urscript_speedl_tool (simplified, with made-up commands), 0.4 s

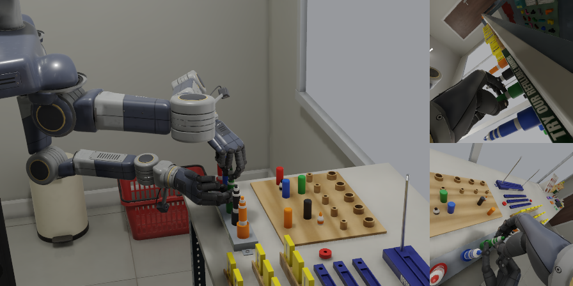R 9 781 1564, 0 100 0, 76 0 -65, 10, tips 14 35 124, 24 60 125, 6 59 125, -10 42 56, -22 41 51. L 5 835 1563, 100 5 8, -8 1 100, 12, tips 15 -33 124, 24 -60 126, 6 -61 125, -10 -43 56, -22 -42 51. Base. Camera 905, -2 41 91, 100 4 0

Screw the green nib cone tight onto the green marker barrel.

right: speedl(in_tool([-0.004, 0.000, 0.000, 0.00, 0.00, -1.67]), a=5)
right: rq_move(214)
right: set_thumb([0.000, -0.008, 0.001])
right: set_index([0.000, 0.001, 0.000])
right: set_middle([0.000, 0.009, 0.001])
right: set_ring([0.000, 0.000, 0.000])
right: set_little([0.000, 0.000, 0.000])
left: speedl(in_tool([0.000, 0.000, 0.000, 0.00, 0.00, 0.00]), a=5)
left: rq_move(254)
left: set_thumb([0.000, 0.000, 0.000])
left: set_index([0.000, 0.000, 0.000])
left: set_middle([0.000, 0.000, 0.000])
left: set_ring([0.000, 0.000, 0.000])
left: set_little([0.000, 0.000, 0.000])
set_base([0.000, 0.000, 0.000])
